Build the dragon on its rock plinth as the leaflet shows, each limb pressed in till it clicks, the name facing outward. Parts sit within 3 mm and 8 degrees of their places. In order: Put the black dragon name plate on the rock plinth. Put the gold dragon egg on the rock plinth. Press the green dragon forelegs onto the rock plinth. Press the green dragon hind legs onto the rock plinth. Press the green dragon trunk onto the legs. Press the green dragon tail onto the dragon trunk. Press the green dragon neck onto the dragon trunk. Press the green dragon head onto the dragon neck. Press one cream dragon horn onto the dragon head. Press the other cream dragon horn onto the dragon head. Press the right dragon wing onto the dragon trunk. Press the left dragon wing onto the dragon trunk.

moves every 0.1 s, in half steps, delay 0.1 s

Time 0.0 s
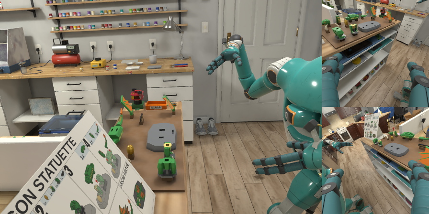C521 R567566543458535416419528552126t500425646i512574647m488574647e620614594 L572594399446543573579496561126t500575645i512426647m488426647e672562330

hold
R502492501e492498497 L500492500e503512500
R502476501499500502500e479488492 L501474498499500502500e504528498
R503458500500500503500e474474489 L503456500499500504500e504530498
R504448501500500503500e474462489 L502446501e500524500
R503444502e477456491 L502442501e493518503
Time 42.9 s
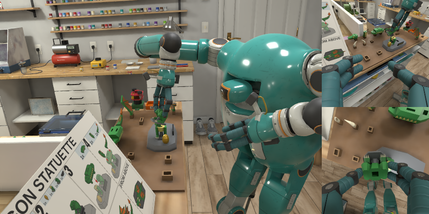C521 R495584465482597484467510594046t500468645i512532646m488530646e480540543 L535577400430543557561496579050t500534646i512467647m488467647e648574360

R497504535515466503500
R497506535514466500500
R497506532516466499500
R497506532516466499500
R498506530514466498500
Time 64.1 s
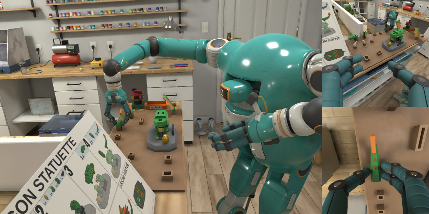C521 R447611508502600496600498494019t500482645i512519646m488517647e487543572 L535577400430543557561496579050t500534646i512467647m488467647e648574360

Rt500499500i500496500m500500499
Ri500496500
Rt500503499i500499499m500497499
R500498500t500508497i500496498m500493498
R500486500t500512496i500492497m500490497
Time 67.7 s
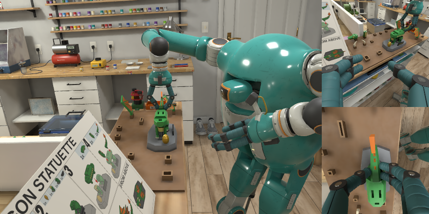C521 R494591496498600500600502496015t500484645i512515646m488516646e488532570 L535577400430543557561496579050t500534646i512467647m488467647e647574360

R500504500t500519491i500486495m500484493
R500508500t500526486i500480492m500478490
R500508500t500527485m500477489
R498508499i500480491
R500512500
R500518500t500526486i500479491
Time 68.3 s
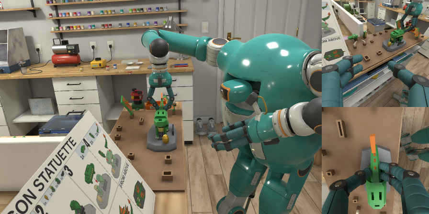C521 R494593496498600500600502496014t500485644i512515646m488516646e488533570 L535577400430543557561496579050t500534646i512467647m488467647e647574360

R500522500
R500526500t500527486m500478491
hold
R500522500
R500512500
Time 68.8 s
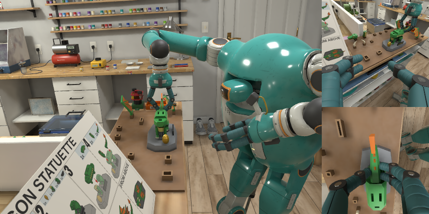C521 R494593496497600499600503496013t500484644i512514645m488515645e488533571 L535577400430543557561496579050t500534646i512467647m488467647e648574360

R500500500
R500496500
R500496500
R500496500
hold
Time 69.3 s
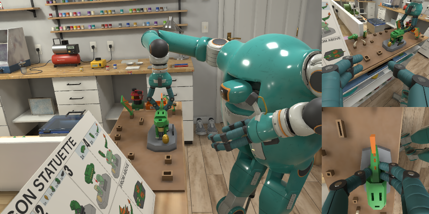C521 R494593496498600500600502496014t500485644i512515646m488516646e488533570 L535577400430543557561496579050t500534646i512467647m488467647e647574360

hold
R500498500t500520490i500484493m500482493 L495502504491494489500t500499500
R500500500t500507497i500494498m500494498 L489502509481490479500t500495499i500503500m500503500
Rt500499500i500501500m500501500 L480502515477488477500t500499500i500501500m500501500
Rt500498500i500502500m500502500 L470504518481486479500i500501500m500501500e443414477
R499486502t500497500i500503500m500503500 L465504519482486480500t500501500e425462478
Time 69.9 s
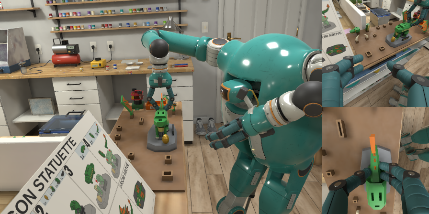C521 R494593496498600500600502496016t500483645i512516646m488517647e488533570 L533578401433557547556498583046t500532645i512468647m488468647e643559355

R497470500t500497500i500504500m500504500 L462504519484488481500e409506480
R497462500500498500500t500493500i500508500m500507500 L457506523486488482500e388534485
R493458503497488508500 L442508533484486481500e357540494
R486456502494478515500t500495500 L427508541482482480500e332526509
R475466504494474518500t500497501 L415508548481482482500
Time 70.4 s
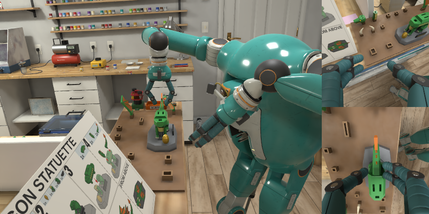C521 R493585496496600498600504499030t500476645i512523646m488524647e489530571 L521580407440575529545502589047t500533645i512468647m488468647e615560351

R465482507496472519500 L411512550481482482500
R455494508495470521500 L410514551486482482500
R451500507498470520500 L410514551489484485500
R448504507499470519500 L410514551491486489500
R447506509501470520500e517496524 L410516551493486490500
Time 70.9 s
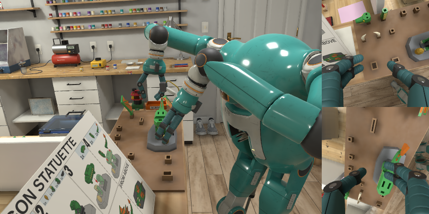C521 R483580498479597492594523525035t500473646i512525646m488525647e493528577 L497583420451587508531509595047t500533645i512468647m488468647e572559363

R447508509502470518500e515498520 L409518548494484491500
R451506507504470518500 L409518548499484492500
R463508508506470516500 L411522550503484492500
R472502505506472516500 L409522548503484495500
R486502502505482511500 L412528545508484496500
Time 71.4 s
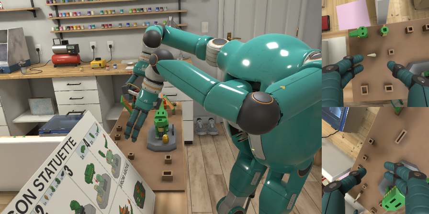C521 R469581500466593487578536551035t500473646i512525646m488525647e496529582 L473588434459591498518510598047t500533645i512468647m488468647e549556385

R496502502502492504500 L417536541512484496500
R500500500 L435548525514486498500
L457552512512490501500
L477538501508494503500
L491518499
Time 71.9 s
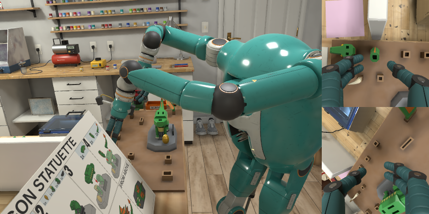C521 R467582501463592486572538558035t500473646i512525646m488525647e497529583 L454599443464593500505502600047t500533645i512468647m488468647e539557404

L498504499502500501500
hold
hold
L494520498t500497500i500503500m500503500
L490538497500500503500t500495500i500505500m500505500
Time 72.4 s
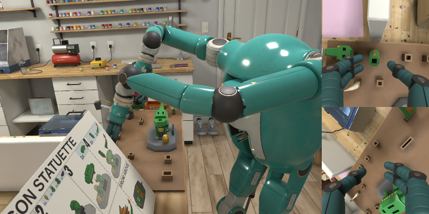C521 R467582501463592486572538558035t500473646i512525646m488525647e497529583 L453601443463593501504500600047t500533645i512468647m488468647e539559405

L488542499i500505500m500505500
L487530501t500495500i500505500m500505500
L492516501t500495500i500505500m500505500
Lt500495500i500505500m500505500
Lt500495500i500505500m500505500
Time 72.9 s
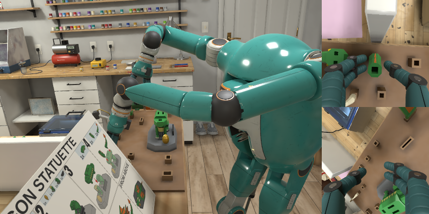C521 R467582501463592486572538558035t500473646i512525646m488525647e497529583 L450609442462592502504500600032t500525645i512476647m488476647e539562407

Lt500495500i500505500m500505500
Lt500495500i500505500m500505500
Lt500495500i500505500m500505500
Lt500495500i500505500m500505500
Lt500501500i500505500m500501500
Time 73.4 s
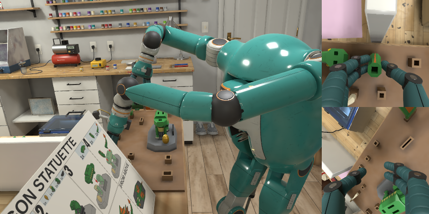C521 R467582501463592486572538558035t500473646i512525646m488525647e497529583 L450609442462592502504500600019t500519646i512482647m488482647e539562407

Lt500494497i500504498m500505498
Lt500483492i500512495m500513495
Lt500474487i500518492m500519492
L500498500
L500486500i500518492m500519492
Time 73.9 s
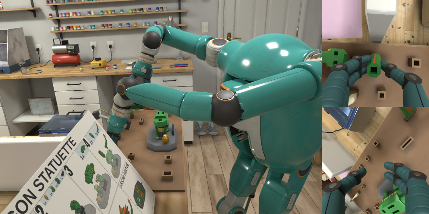C521 R467582501463592486572538558035t500473646i512525646m488525647e497529583 L450609442462592502504500600015t500516644i512484646m488484646e539562407

L500472500499502502500t500476488i500519491m500520491
L504460501495512504500t500475487i500520491m500521491
L508458503492522504500i500521491e502486487
L514460508489528505500t500474486m500522490e506490482
L522466511488532506500
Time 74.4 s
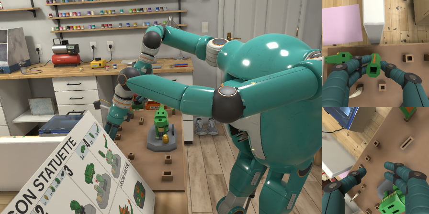C521 R467582501463592486572538558035t500473646i512525646m488525647e497529583 L451601443460591502515505599014t500516644i512485646m488484646e539559405

L530468514489534505500
L534470517489534502500
L539470521489534502500
L543470523490534500500
L544470524491534499500
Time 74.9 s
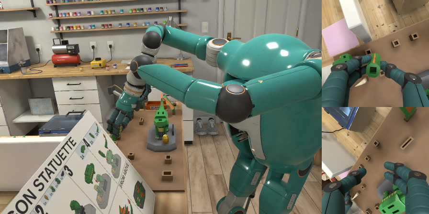C521 R467582501463592486572538558035t500473646i512525646m488525647e497529583 L460592448457590505545516588014t500516644i512485646m488484646e541556398

L546470525492534497500
L546472525493534495500
L546472525493536495500
L546474525495536494500
L546474525496534492500
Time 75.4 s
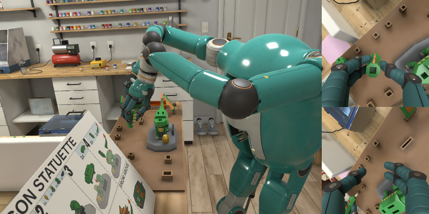C521 R467582501463592486572538558035t500473646i512525646m488525647e497529583 L473584455462592512571520567014t500515644i512485646m488484646e543552394

L544476524497534493500
L543478523499536492500
L541480522501536491500t500475487i500521490e500500503
L538482519503534490500
L533488519504534491500
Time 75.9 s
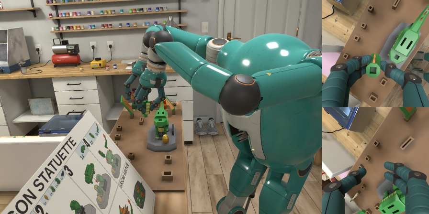C521 R467581501463592486572538558035t500473646i512525646m488525647e497529583 L486578462476595522592514537014t500516644i512485646m488484646e543549393

L530492516505534489500
L527496514507534490500
L521500512507534490500
L516512509510532490500
L510518507511530488500
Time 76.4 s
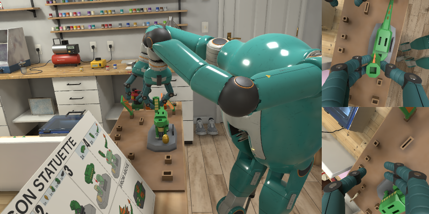C521 R467582501463592486572538558035t500473646i512525646m488525647e497529583 L493577465492594532599505509014t500516644i512485646m488484646e543550394

L505526503509522491500
L502528501505512496500
L501520498
L500510497
L498502499500500500500
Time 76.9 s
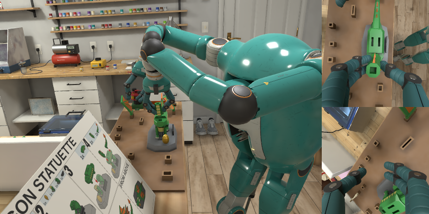C521 R467582501463592486572538558035t500473646i512525646m488525647e497529583 L494583466502593537600500496014t500516644i512485646m488484646e543556395

hold
hold
hold
L503506502498496506500
L507510505500494510500
L506510502501494508500
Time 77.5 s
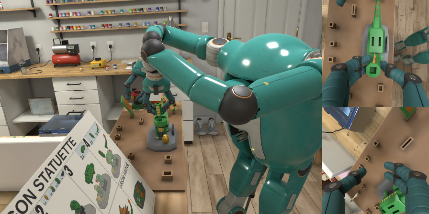C521 R467582501463592486572538558035t500473646i512525646m488525647e497529583 L494584466498593537600503497014t500516644i512485646m488484646e544557393

L503510500500498503500
L500512500
L499512502
L500508500
L500506500
